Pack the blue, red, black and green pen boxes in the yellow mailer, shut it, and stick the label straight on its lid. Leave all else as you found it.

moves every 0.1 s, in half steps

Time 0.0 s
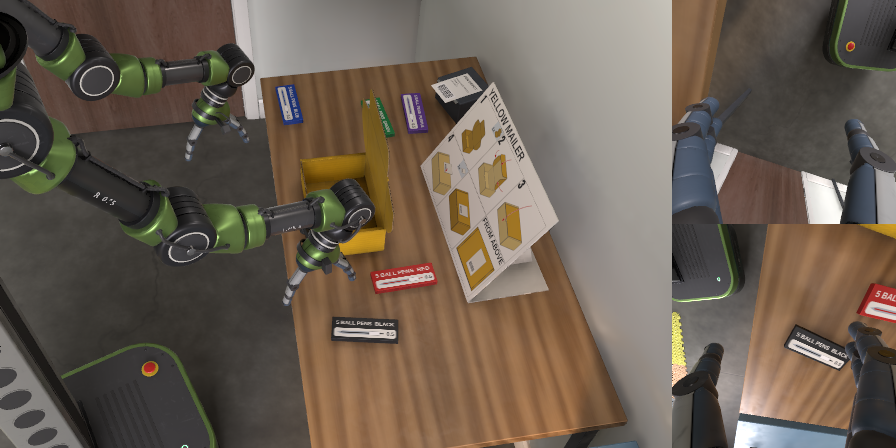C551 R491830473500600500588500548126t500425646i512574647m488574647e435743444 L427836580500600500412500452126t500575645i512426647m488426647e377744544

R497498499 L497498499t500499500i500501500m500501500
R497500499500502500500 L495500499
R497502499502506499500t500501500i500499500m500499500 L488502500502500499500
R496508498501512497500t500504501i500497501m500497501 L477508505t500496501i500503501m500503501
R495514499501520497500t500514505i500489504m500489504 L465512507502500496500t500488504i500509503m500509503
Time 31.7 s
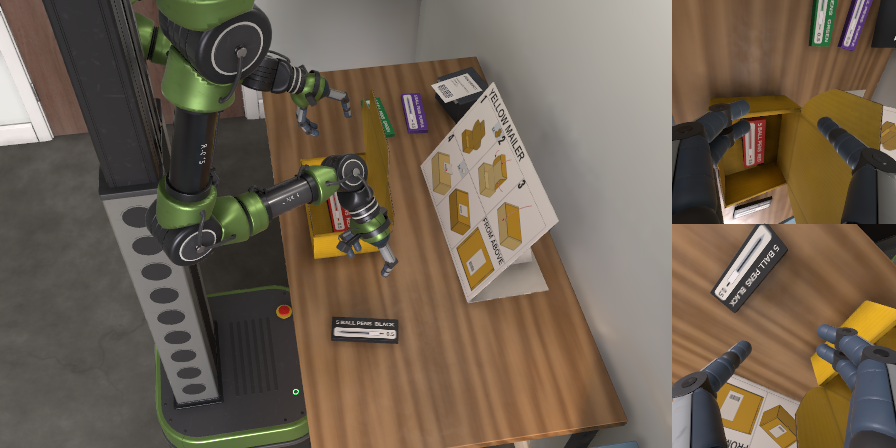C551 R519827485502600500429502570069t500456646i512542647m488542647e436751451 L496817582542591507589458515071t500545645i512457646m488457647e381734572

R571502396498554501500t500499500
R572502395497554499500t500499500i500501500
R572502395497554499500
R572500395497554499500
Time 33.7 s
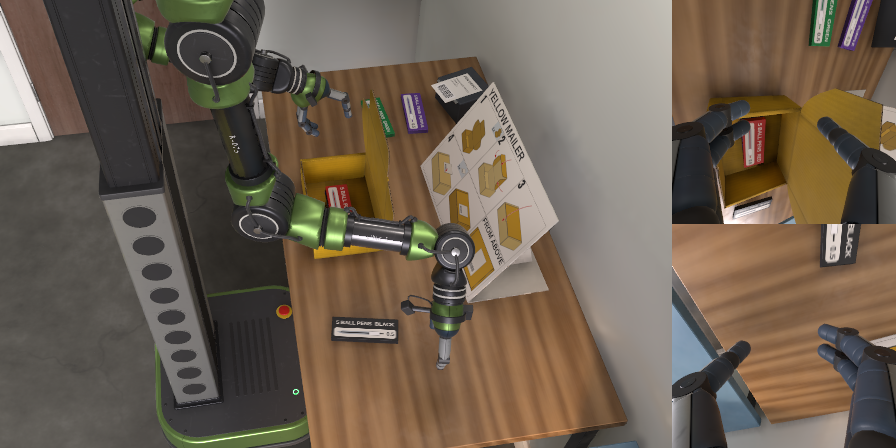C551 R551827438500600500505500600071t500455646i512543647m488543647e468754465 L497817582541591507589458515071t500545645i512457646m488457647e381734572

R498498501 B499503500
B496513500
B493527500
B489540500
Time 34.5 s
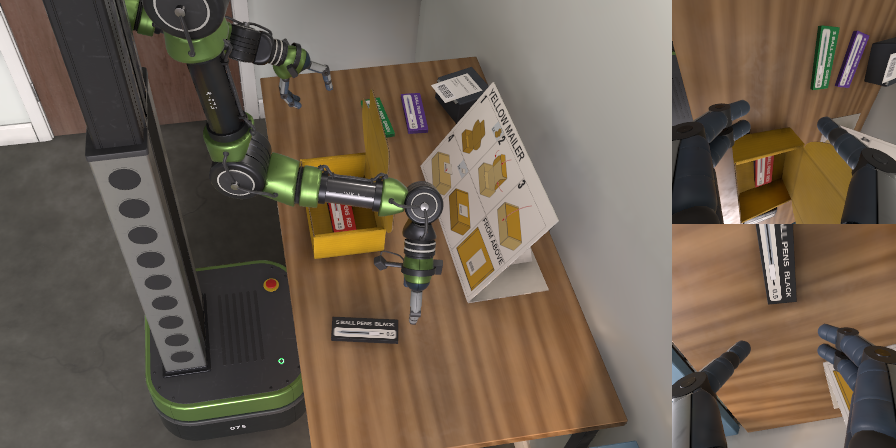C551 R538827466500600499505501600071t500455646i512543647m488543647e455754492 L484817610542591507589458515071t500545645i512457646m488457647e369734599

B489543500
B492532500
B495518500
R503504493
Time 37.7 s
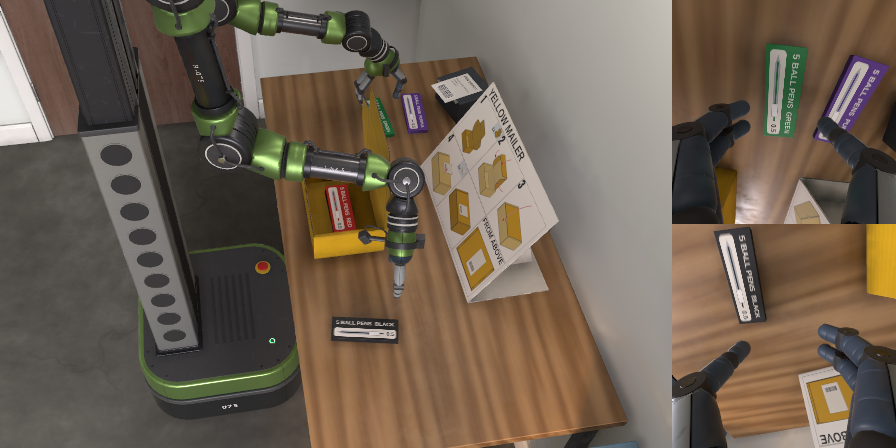C551 R532827479500600500505500600071t500455646i512543647m488543647e449754506 L529840629500600500597500526071t500545645i512457646m488457647e431754617

L498504501
L498512501
L497522502
L497532502t500499500i500501500m500501500
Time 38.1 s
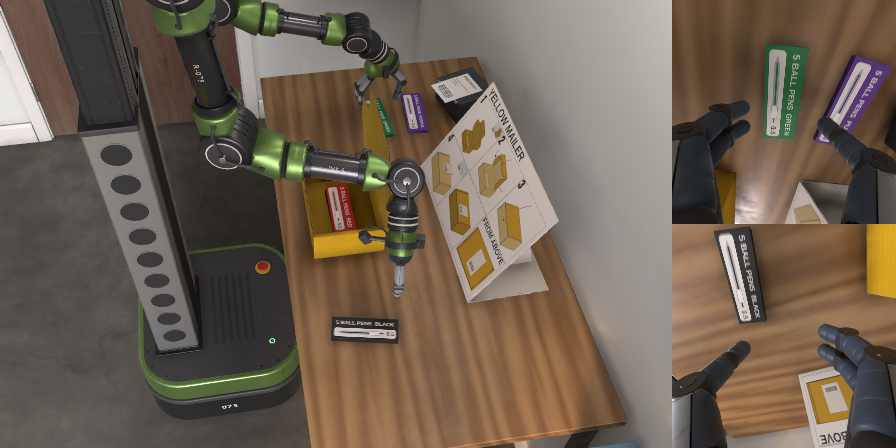C551 R532827479500600500505500600071t500455646i512543647m488543647e449754506 L529841629500600500597500525071t500545645i512457646m488457647e431754617

L497544502
L497550502
L497550502t500495500i500503500m500503500
L497548502t500499500i500501500m500501500
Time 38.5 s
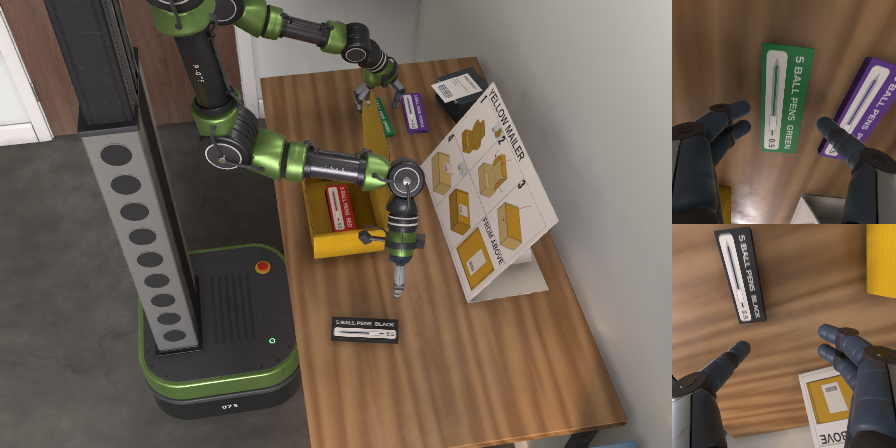C551 R532827479500600500505500600071t500455646i512543647m488543647e449754506 L529850629500600500597500526068t500543645i512458646m488458647e435754617

L496540500
L497532499t500496500i500504500m500504500
L497522499t500495500i500505500m500505500
L500514500t500495500i500505500m500505500
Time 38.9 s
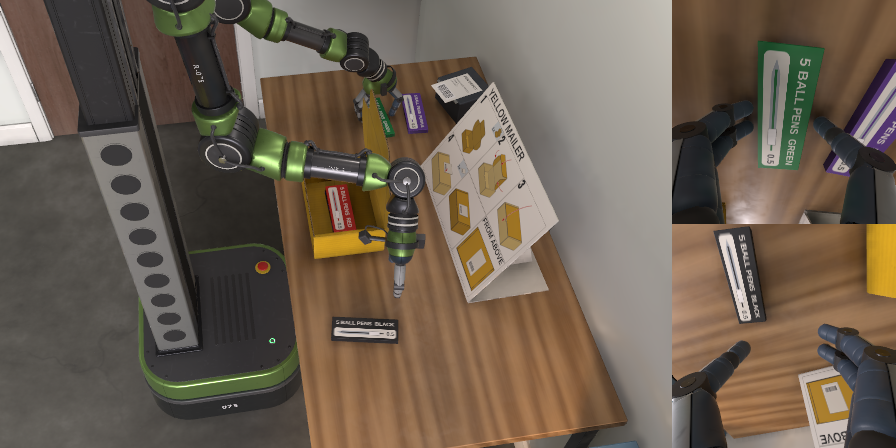C551 R532827479500600500505500600071t500455646i512543647m488543647e449754506 L528856629500600500597500526061t500539645i512461646m488461647e439753618

L498508501t500495500i500505500m500505500
Lt500495500i500505500m500505500
Lt500495500
Lt500495500i500505500m500505500
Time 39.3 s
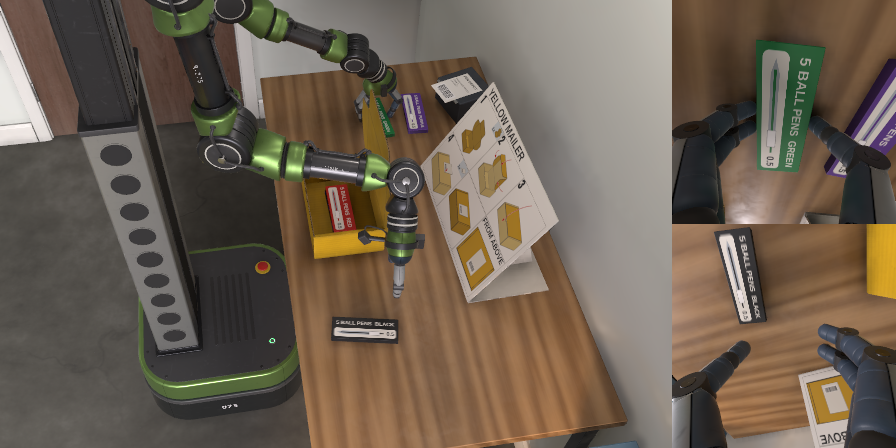C551 R532827478500600500505500600071t500455646i512543647m488543647e449754506 L529857629500600500597500526053t500534645i512464646m488464647e440753618

Lt500495500i500505500m500505500
Lt500501500i500500501m500501500
L496496500t500496499i500503500m500503500
L496480500t500492498i500507499m500506499
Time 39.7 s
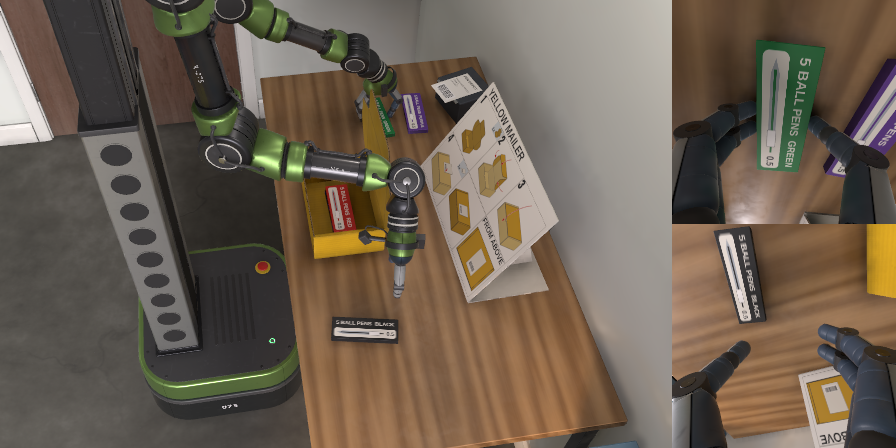C551 R532827479500600500505500600071t500455646i512543647m488543647e449754506 L529856629500600500597500526051t500533645i512465647m488465647e440753618

L497454499t500488497i500509498m500509498
L498422501
L497414499t500489498i500509499m500509499
L497424499
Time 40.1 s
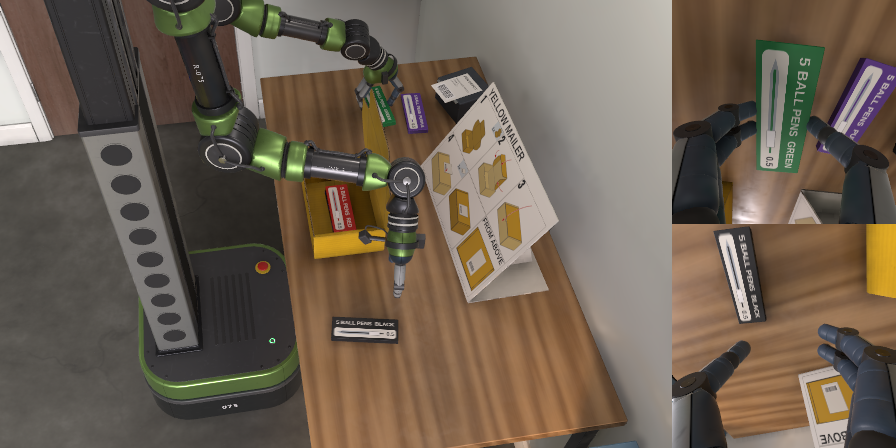C551 R532827479500600500505500600071t500455646i512543647m488543647e449754506 L529846629501600500597499526049t500532645i512466646m488466646e433754617

L497448499
L498472501
hold
hold
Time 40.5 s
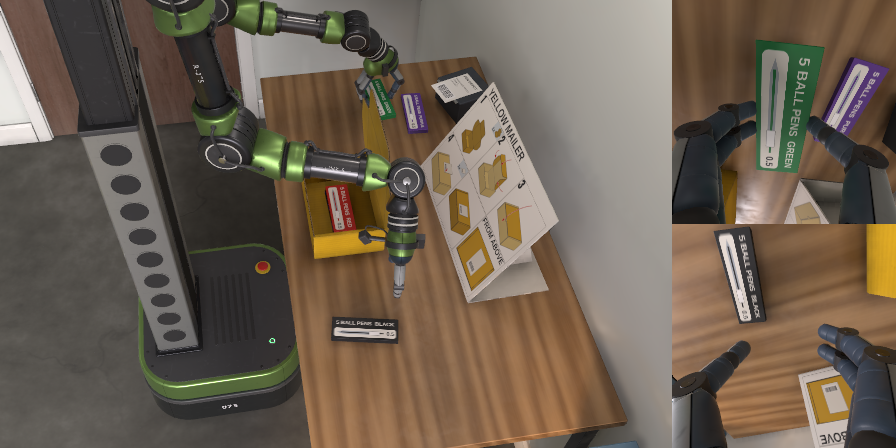C551 R532827479500600500505500600071t500455646i512543647m488543647e449754506 L528840629500600500597500526049t500531645i512465647m488465647e430754617

hold
hold
L488496496
L476494491500502500500
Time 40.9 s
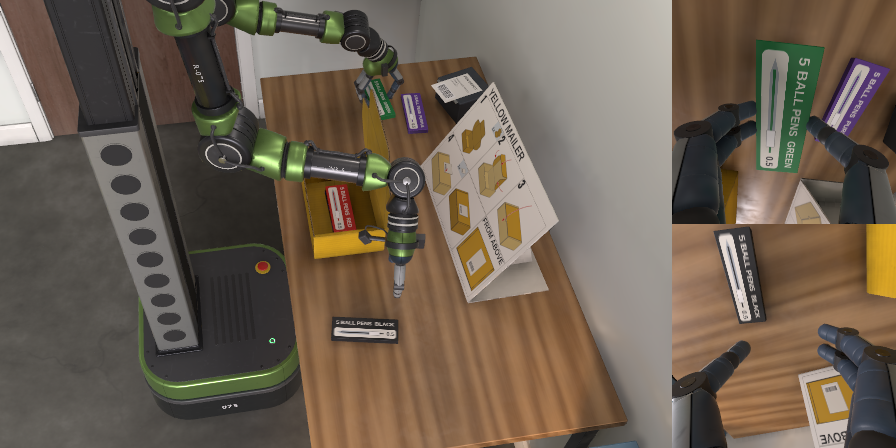C551 R532827479500600500505500600071t500455646i512543647m488543647e449754506 L528840629500600500597500525049t500531645i512465647m488465647e430755617

L453492484
L433490478500504500500
L411486470502504499500
L400482462503506501500
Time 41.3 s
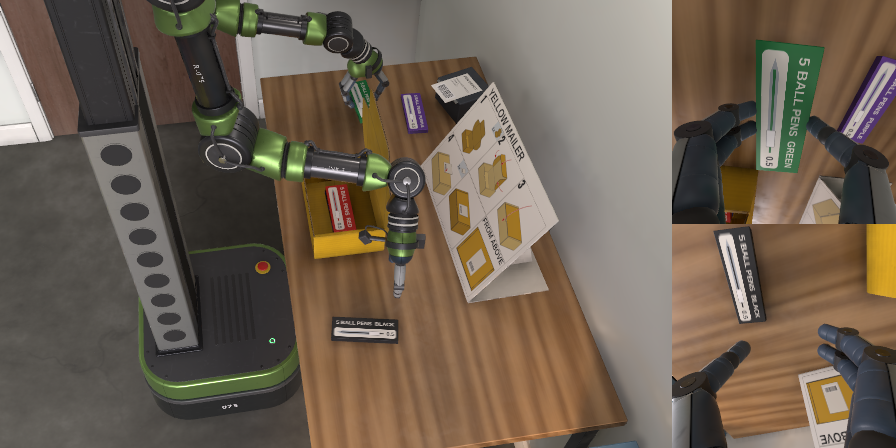C551 R532827479500600500505500600071t500455646i512543647m488543647e449754506 L516838625500600501597499523049t500531645i512465647m488465647e419755616

L400478455501506502500
L408476448501506502500
L420474438498506501500
L431472429
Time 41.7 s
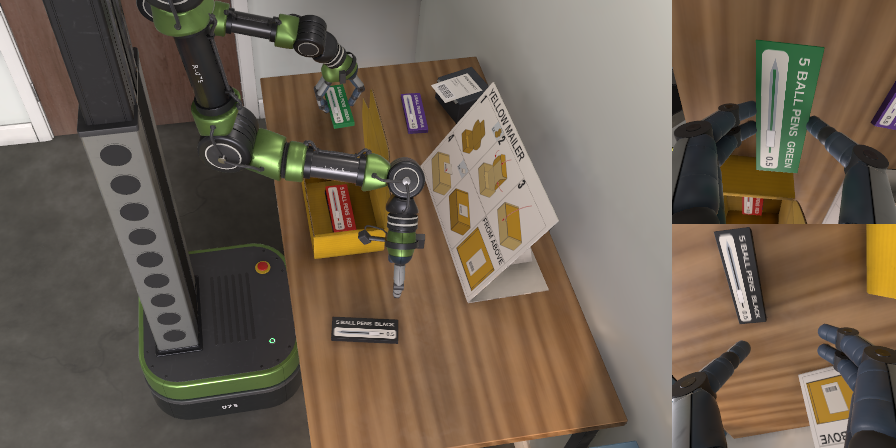C551 R532827479500600500505500600071t500455646i512543647m488543647e449754506 L501834615500600501598500520049t500531645i512465647m488465647e402753617

L445470421497504499500
L457470414497504499500
L469470407497504499500
L478472401497504499500
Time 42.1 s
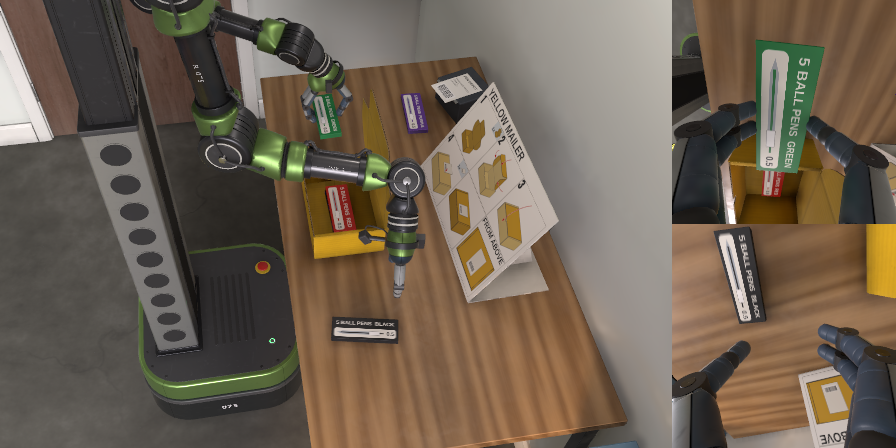C551 R532827479500600500505500600071t500455646i512543647m488543647e449754506 L494828600501600500598499517049t500531645i512465647m488465647e397751624

L489476397
L498482393
L505486389498502501500
L510490386
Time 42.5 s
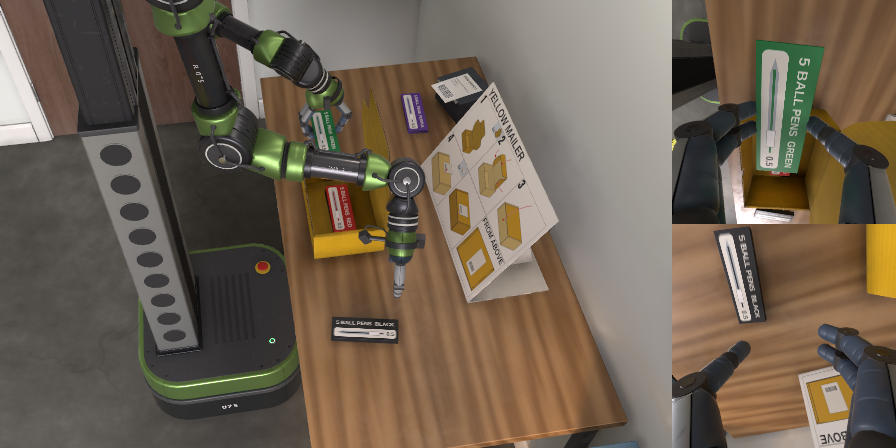C551 R532827479500600500505500600071t500455646i512543647m488543647e449754506 L494826582501600500599499516049t500531645i512465647m488465647e405753627

L517494385500502500500
L519498385
L526504388
L530512391
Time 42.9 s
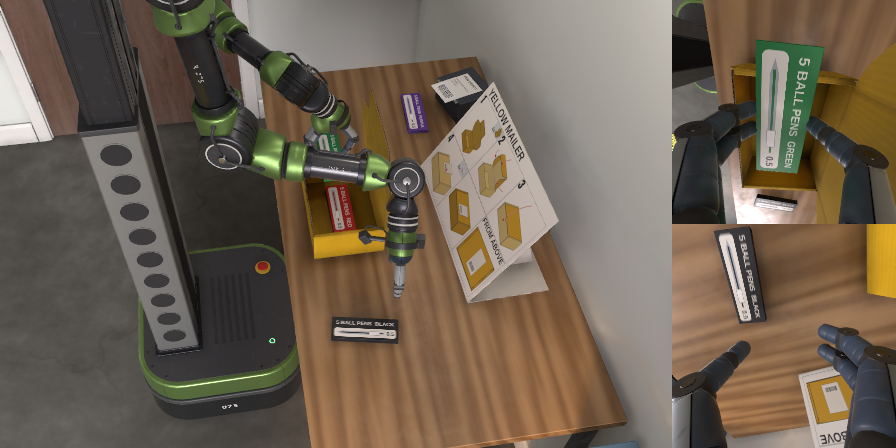C551 R532827479500600500505500600071t500455646i512543647m488543647e449754506 L498826562501600500599499516049t500531645i512465647m488465647e418755620

L531518401
L528522415498502501500
L521518438
L513514459
